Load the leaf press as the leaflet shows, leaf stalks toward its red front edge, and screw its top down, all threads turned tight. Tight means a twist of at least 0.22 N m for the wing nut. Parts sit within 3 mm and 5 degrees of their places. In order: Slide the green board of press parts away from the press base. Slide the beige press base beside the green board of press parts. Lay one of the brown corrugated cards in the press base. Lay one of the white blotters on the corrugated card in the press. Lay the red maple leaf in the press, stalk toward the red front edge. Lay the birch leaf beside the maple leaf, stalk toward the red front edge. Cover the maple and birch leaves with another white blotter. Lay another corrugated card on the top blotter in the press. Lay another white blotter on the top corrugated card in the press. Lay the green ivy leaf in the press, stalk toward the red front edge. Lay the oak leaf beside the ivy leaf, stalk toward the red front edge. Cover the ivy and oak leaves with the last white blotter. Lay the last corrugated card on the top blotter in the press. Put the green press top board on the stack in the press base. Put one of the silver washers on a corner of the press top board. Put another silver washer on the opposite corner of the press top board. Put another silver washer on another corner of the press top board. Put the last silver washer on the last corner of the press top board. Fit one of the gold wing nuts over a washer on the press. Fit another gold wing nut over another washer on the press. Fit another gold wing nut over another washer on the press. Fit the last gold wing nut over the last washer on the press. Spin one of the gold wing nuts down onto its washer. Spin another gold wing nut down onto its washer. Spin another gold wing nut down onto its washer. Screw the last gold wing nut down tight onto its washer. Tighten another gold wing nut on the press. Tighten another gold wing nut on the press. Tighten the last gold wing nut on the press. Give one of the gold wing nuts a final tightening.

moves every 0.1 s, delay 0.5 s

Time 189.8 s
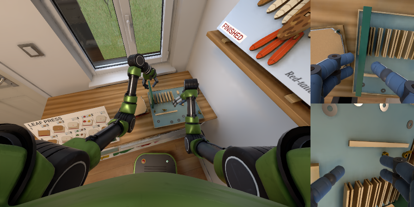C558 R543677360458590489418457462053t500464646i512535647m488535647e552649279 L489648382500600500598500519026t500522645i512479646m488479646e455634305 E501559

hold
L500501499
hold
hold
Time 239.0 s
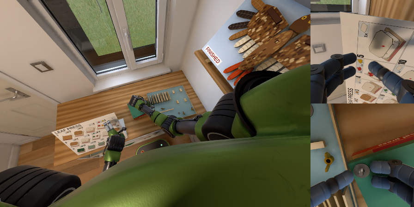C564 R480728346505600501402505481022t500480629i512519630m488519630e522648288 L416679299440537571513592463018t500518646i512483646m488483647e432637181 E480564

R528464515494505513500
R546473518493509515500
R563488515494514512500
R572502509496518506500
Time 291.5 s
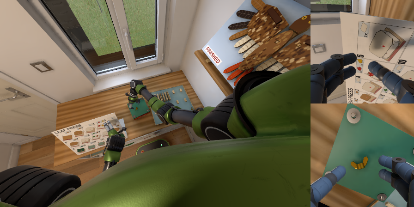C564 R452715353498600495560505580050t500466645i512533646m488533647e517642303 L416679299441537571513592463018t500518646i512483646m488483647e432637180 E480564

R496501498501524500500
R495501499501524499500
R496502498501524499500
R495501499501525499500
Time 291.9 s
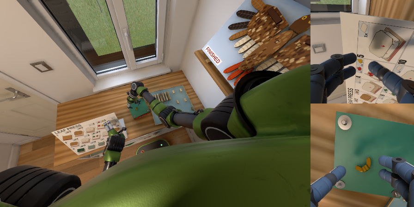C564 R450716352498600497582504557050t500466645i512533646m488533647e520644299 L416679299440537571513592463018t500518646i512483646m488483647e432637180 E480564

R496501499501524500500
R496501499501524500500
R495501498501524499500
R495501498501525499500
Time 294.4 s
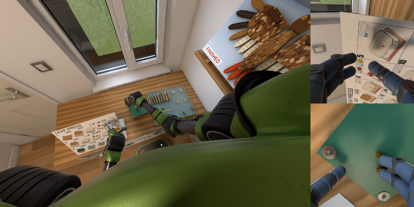C564 R446722351500600500597500475050t500466645i512533646m488533647e524648288 L416679299441537571513592463018t500518646i512483646m488483647e432637181 E480564

R504499499
Rm500501500
R502498499
R501496499
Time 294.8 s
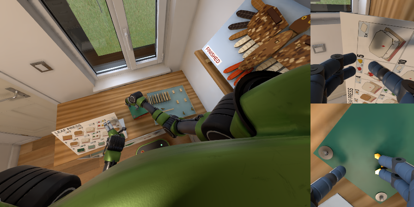C564 R447722351500600500597500475050t500466645i512533646m488533647e525649288 L416679299441537571513592463018t500518646i512483646m488483647e432637181 E480564

R501491499i500501500
R501488499500499500500
R502489499500492500500
R503492499500485500500
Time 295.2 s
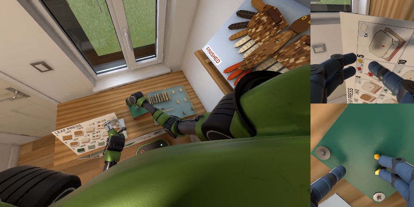C564 R448722351500600500597500475050t500466645i512533646m488533646e526649287 L416679299441537571513592463018t500518646i512483646m488483647e432637181 E480564

R503496499500479500500
R503498499500477500500
R504499499500476500500
R504498499500475500500
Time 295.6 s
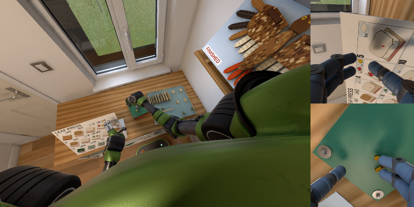C564 R448719351500600500597500477050t500466645i512533646m488533646e526649287 L416679299440537571513592463018t500518646i512483646m488483647e432637181 E480564

R504498499500475500500
R504498498500475500500
R503498498500475500500
R503498499500475500500
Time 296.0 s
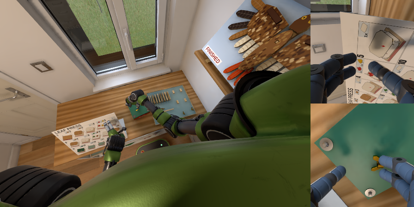C564 R449718351500600501600500502050t500466645i512533646m488533646e526649289 L416679299440537571513592463018t500518646i512483646m488483647e432637181 E480564

R503498499499476500500
R504499499499476500500
R504498499499476500500
R504498498500475500500
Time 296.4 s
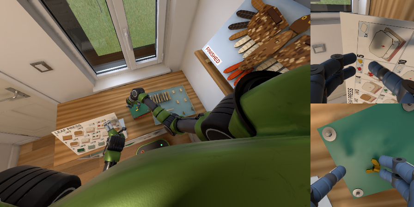C564 R450717350500600501595500530050t500466645i512533646m488533646e524647292 L416679299441537571513592463018t500518646i512483646m488483647e432637181 E480564

R503498498500475500500
R503498498500475500500
R503499499500476500500
R504498499500476500500
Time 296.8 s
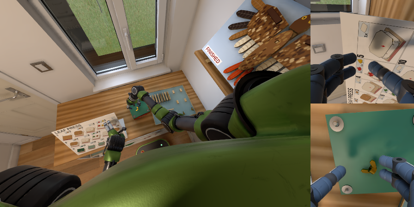C564 R451717350500600500583500556050t500466645i512533646m488533646e522646296 L416679299441537571513592463018t500518646i512483646m488483647e432637181 E480564

R504499499500476500500
R504498499500475499500
R503498498500475499500
R503498498500477499500
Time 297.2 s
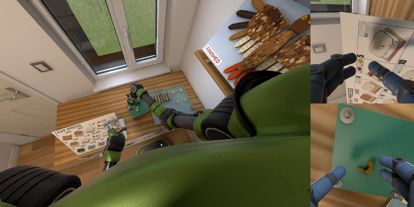C564 R452717350499600500566500575050t500466645i512533646m488533646e519644299 L416679299440537571513592463018t500518646i512483646m488483647e432637181 E480564

R503499498500484500500
R502499499
hold
hold
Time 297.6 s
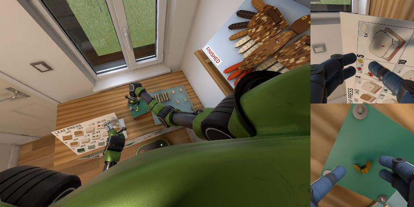C564 R453717350499600500542500591050t500466645i512533646m488533646e516641302 L416679299440537571513592463018t500518646i512483646m488483647e432637180 E480564

hold
R501501501499507498500t500504500i500496500m500496500
R502503502498514496500t500505500i500495500m500495500
R502504502498520494500
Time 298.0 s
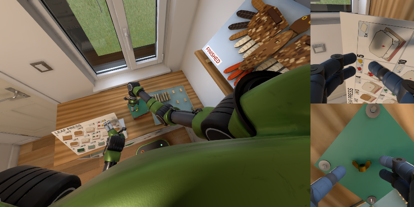C564 R453716349499600500526500597050t500466645i512533646m488533646e514640303 L416679299440537571513592463018t500518646i512483646m488483647e432637180 E480564

R502504502498522494500t500505500i500495500m500495500
R503504502498523494500t500501500i500499500m500499500
R503504502498522494500t500503500i500498500m500497500
R502506502498518495500i500497500
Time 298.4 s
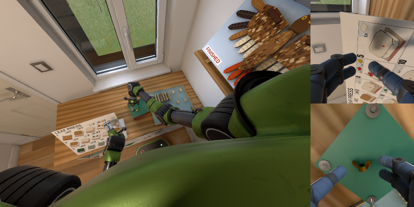C564 R453717350502600499534500594044t500469645i512530646m488530647e514640304 L416679299440537571513592463018t500518646i512483646m488483647e432637180 E480564

R502508501499513497500t500503500i500498500
R501510501499508498500t500501500i500498500m500498500
R501511500t500503500i500499500m500498500
R501510500500501500500t500499500m500499500
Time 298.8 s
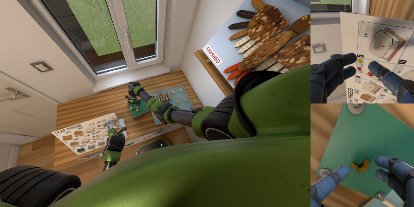C564 R454718351508600496555499584039t500472645i512528646m488528647e514639305 L416679299440537571513592463018t500518646i512483646m488483647e432637180 E480564

R501509499t500499500
hold
hold
hold
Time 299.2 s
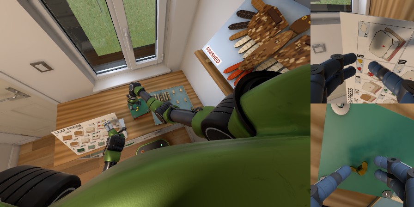C564 R454722351511599493564498576034t500475645i512525646m488525646e513638306 L416679299440537571513592463018t500518646i512483646m488483647e432637180 E480564

hold
R500500499t500505500i500496500m500495500
hold
R500500499501500500500i500496500
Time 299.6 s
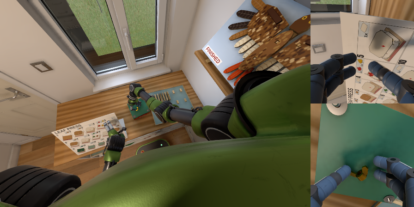C564 R454724351511599493564498576034t500474645i512525646m488525646e512638307 L416679299440537571513592463018t500518646i512483646m488483647e432637180 E480564

Rt500505500i500496500m500495500
Rt500505500i500496500m500495500
Ri500496500
Rt500505500i500496500m500495500
Rt500505500i500496500m500495500
Ri500496500m500495500
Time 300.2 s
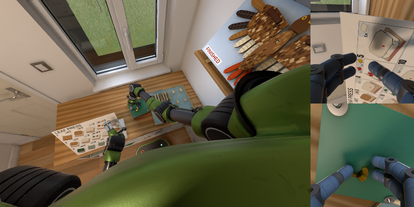C564 R454724351511599494564498576025t500479645i512521646m488520646e512638307 L416679299440537571513592463018t500518646i512483646m488483647e432637180 E480564

Rt500505500i500496500m500495500
Rt500505500i500496500m500495500
Ri500496500m500495500
Rt500499500i500496500m500499500
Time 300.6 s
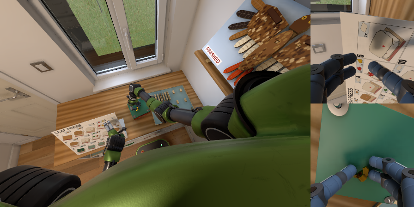C564 R454724351511599494564498576016t500484645i512518646m488515647e512638307 L416679299441537571513592463018t500518646i512483646m488483647e432637181 E480564

Rt500499500i500496500m500500499
R501500500i500496500
R501499500i500496500
Ri500496500
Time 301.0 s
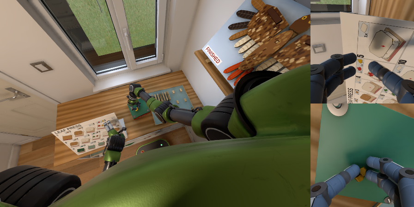C564 R454724351511599494564498576006t500489646i512514646m488511647e512638306 L416679299440537571513592463018t500518646i512483646m488483647e432637180 E480564

Ri500496500
Rt500501500i500498500
Rt500504498i500499499m500498499
Rt500507497i500497498m500495498
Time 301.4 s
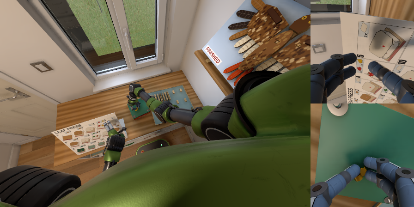C564 R454724351511599494564498576005t500488646i512510646m488511647e512638307 L416679299440537571513592463018t500518646i512483646m488483647e432637180 E480564

hold
hold
Rt500503499m500495498
hold
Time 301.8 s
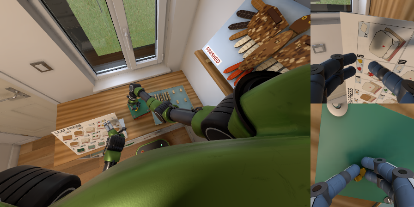C564 R454724351511599494564498576004t500488646i512507647m488510646e512638307 L416679299440537571513592463018t500518646i512483646m488483647e432637180 E480564

hold
R501496499
R501494499
R501491499
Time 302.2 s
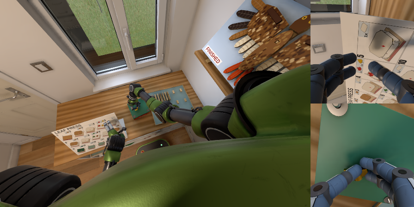C564 R454724351511599494564498576000t500491644i512505645m488510646e512638307 L416679299440537571513592463018t500518646i512483646m488483647e432637180 E480564

R501491499
R501493499
hold
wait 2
R502498499501496507500
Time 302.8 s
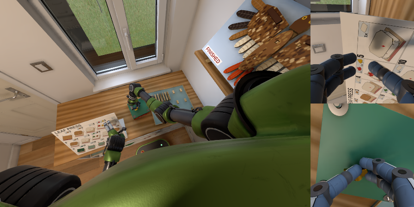C564 R454722351511599494564498576000t500491644i512505645m488510646e513639306 L416679299441537571513592463018t500518646i512483646m488483647e432637180 E480564

R504497499504493513500
R506497498506489518500
R506497498507488519500
R505497498507488519500
R505497498507488519500
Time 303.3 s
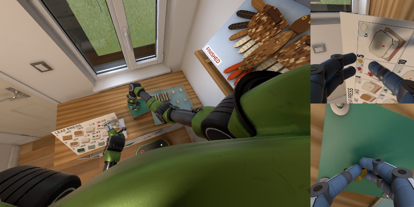C564 R454721351510599494564498577000t500491644i512505645m488510646e514639305 L416679299441537571513592463018t500518646i512483646m488483647e432637180 E480564

R505498499506488519500
R505498499506488519500m500494498
R505499499507488519500
R505499498507488519500
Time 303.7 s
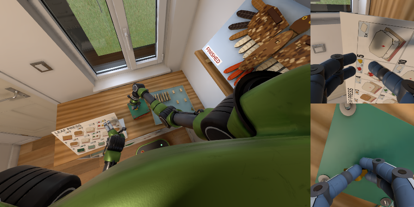C564 R455720351492600500555504584000t500491644i512505645m488510646e522645299 L416679299441537571513592463018t500518646i512483646m488483647e432637180 E480564

R505499498507488519500
R505499498507488519500
R505500498507488519500t500501500i500501500m500495498
R505501499507488519500t500500501i500502501m500496499
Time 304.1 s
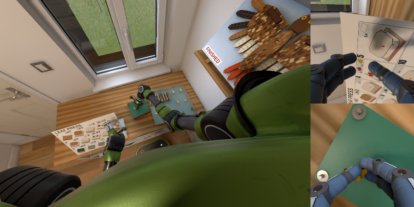C564 R456720351467594506539508592000t500491644i512505645m488510646e528648294 L416679299441537571513592463018t500518646i512483646m488483647e432637181 E480564

R504501499507488519500
R504501499507488519500t500501500m500497499
R504501499507488519500t500502499i500500501m500497499
R504501499507488518500
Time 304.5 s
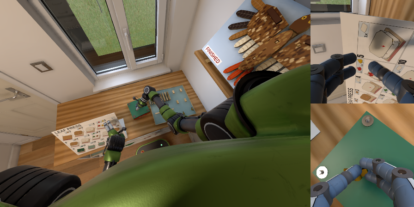C564 R457719350446584507524507597000t500491645i512505645m488510646e532649292 L416679299441537571513592463018t500518646i512483646m488483647e432637181 E480564

R504502499506489516500
R503502499505491514500
R502503499503494509500
R501504499
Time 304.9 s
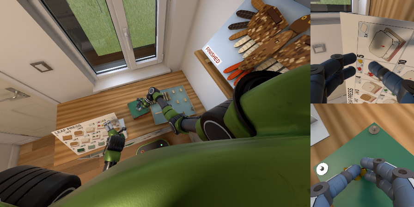C564 R458719350428570505509503600001t500490646i512506646m488509646e534649293 L416679299441537571513592463018t500518646i512483646m488483647e432637181 E480564

hold
R501502499
hold
hold
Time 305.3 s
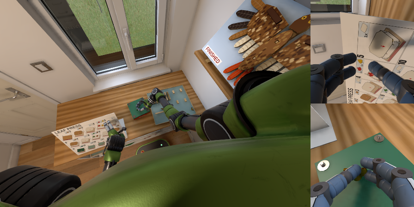C564 R458720350418557500499498600001t500490645i512506646m488510646e533648297 L416679299440537571513592463018t500518646i512483646m488483647e432637181 E480564

hold
R500501499
R500502499
hold
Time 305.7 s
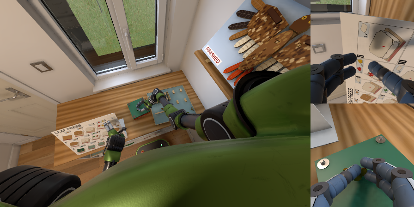C564 R458721350417556499497497600001t500490645i512506646m488510646e533647298 L416679299441537571513592463018t500518646i512483646m488483647e432637181 E480564

hold
hold
hold
R501499500t500501500m500498500
Rt500501500m500499500
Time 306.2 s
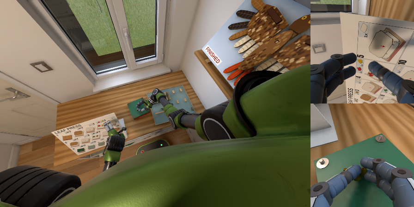C564 R458722350417556499497497600001t500490645i512506646m488510646e533647299 L416679299440537571513592463018t500518646i512483646m488483647e432637181 E480564

R501499501t500498500i500502500m500501500
R501499501t500497500i500503500m500503500
R500499502t500495500i500505500m500504500
R501499501m500504500
R503497501t500498500i500506500m500502500
R506495500
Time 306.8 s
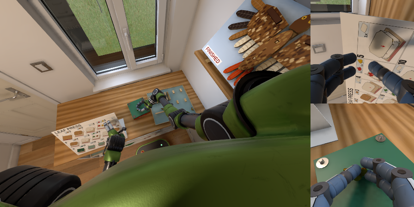C564 R458722350417556499497497600002t500489646i512506646m488510647e533647299 L416679299440537571513592463018t500518646i512483646m488483647e432637181 E480564

R508492499
R509491499
R510490499
R510489499
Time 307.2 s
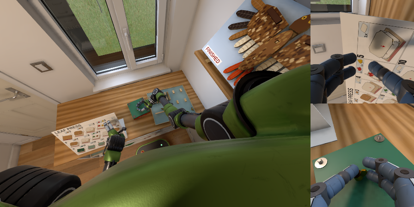C564 R458722351417556499497497600010t500485646i512510646m488514647e532647300 L416679299440537571513592463018t500518646i512483646m488483647e432637181 E480564

R510484500
R510480499
R508483499
hold
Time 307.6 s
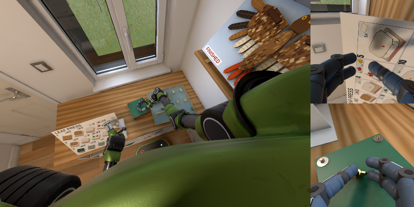C564 R461719351417556499497497600012t500485646i512514646m488514647e534648297 L416679299440537571513592463018t500518646i512483646m488483647e432637180 E480564

hold
hold
hold
R498495501495510494500t500493500i500507501m500507500
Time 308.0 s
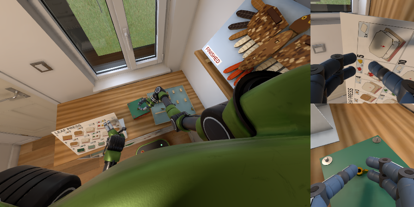C564 R464713351417556500497497600012t500485646i512514646m488514647e536649293 L416679299440537571513592463018t500518646i512483646m488483647e432637181 E480564

R495490503489519488500
R493489503484527483500i500506500
R493491503482530482500
R494494503482531482500
R494496503482531483500
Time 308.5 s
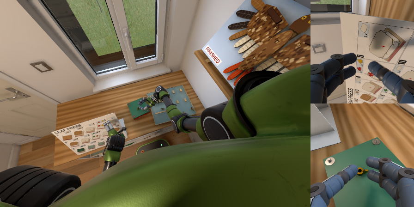C564 R465713351417556500497497600013t500485646i512514646m488514647e537649293 L416679299440537571513592463018t500518646i512483646m488483647e432637181 E480564

R494497503482531483500
R495499501482532483500
R495499501482532484500
R495498501482532484500
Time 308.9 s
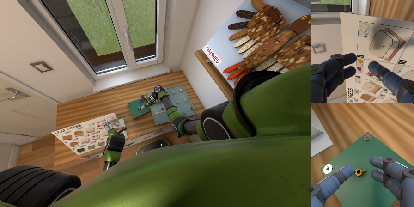C564 R463710353431571511528512595026t500478646i512521647m488521647e538651286 L416679299440537571513592463018t500518646i512483646m488483647e431637181 E480564

R495498501482532484500
R495499501483533484500
R495500500484533485500
R496501498485534486500
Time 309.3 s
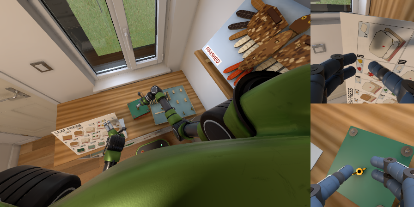C564 R461710354455588516566521572026t500478646i512521646m488521647e538652282 L416679299440537571513592463018t500518646i512483646m488483647e432637181 E480564

R496503496486535487500
R497506492488536488500
R497512487492537489500
R498517483496536491500
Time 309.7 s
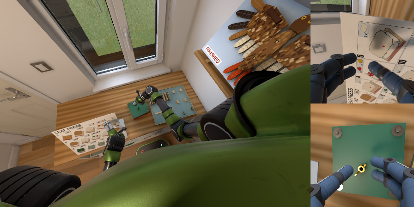C564 R460710355475596510589519542026t500478646i512521646m488521647e535651284 L416679299440537571513592463018t500518646i512483646m488483647e432637181 E480564

R498514485499526494500
hold
R501502496
R501500499500501500500
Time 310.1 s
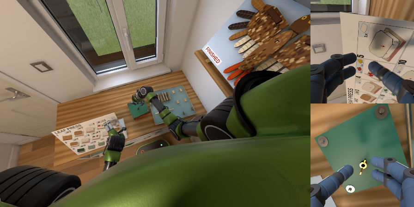C564 R459712353494600500600506496026t500478646i512521646m488521647e533651284 L416679299440537571513592463018t500518646i512483646m488483647e432637181 E480564

hold
hold
R500507500
R500513500500500499500
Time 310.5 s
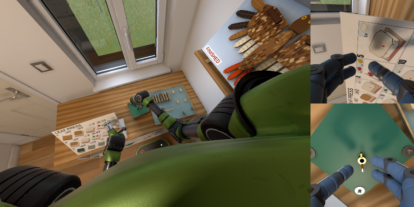C564 R458716349499600500596501473026t500478646i512521646m488521647e534651281 L416679299440537571513592463018t500518646i512483646m488483647e432637181 E480564

R500518500
R500517500
R501514500
R501511500
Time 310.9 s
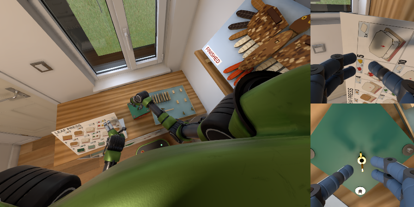C564 R458716349499600500596501473026t500478646i512521646m488521647e533651281 L416679299440537571513592463018t500518646i512483646m488483647e432637181 E480564

hold
hold
R500500499
hold
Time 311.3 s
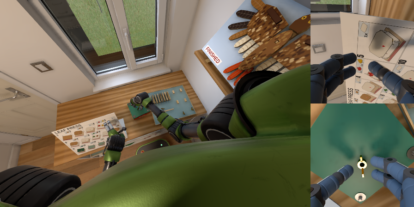C564 R458722349500600500596499473026t500478646i512521646m488521647e532651282 L416679299440537571513592463018t500518646i512483646m488483647e432637181 E480564

hold
Rt500506500i500495500m500494500
R500499499
hold
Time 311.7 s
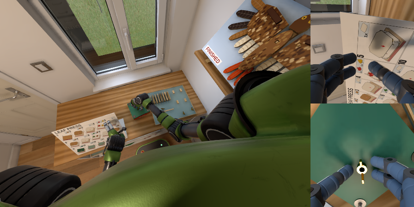C564 R458724349500600500596500473026t500478646i512521646m488521647e532651283 L416679299440537571513592463018t500518646i512483646m488483647e432637181 E480564

Rt500506500i500495500m500494500
Rt500506500i500495500m500494500
Rt500506500m500494500
Rt500506500i500495500m500494500
Rt500501499i500495500m500499499
Rt500506498i500497499m500495498
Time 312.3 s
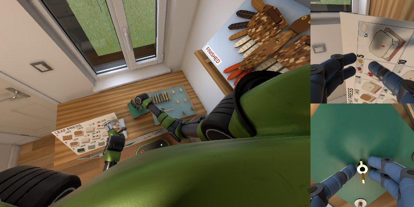C564 R458724349500600500596500473015t500484646i512516646m488515647e532651283 L416679299440537571513592463018t500518646i512483646m488483647e432637181 E480564

Rt500510495i500494497m500491496
Rt500513494i500493496m500490496
Rt500510495i500494497m500492496
Rt500509496
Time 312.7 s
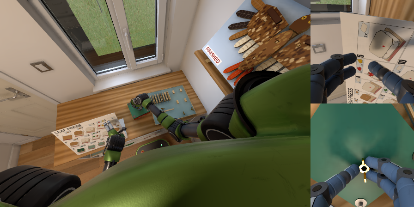C564 R458724349500600500596500473007t500488647i512512647m488512648e532651283 L416679299440537571513592463018t500518646i512483646m488483647e432637181 E480564

Rm500492497
R501495500i500493497m500491497
R501488500
R496478502500497501500i500492497
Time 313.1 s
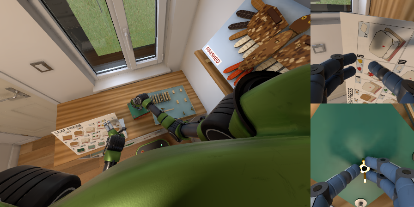C564 R458724349500600500596500473005t500490645i512512646m488511647e532651283 L416679299440537571513592463018t500518646i512483646m488483647e432637181 E480564

R489471505501494502500i500497499m500495498
R474472513501489503500t500506498i500496499
R458481521501484503500t500507497m500495498
R447495526500481501500
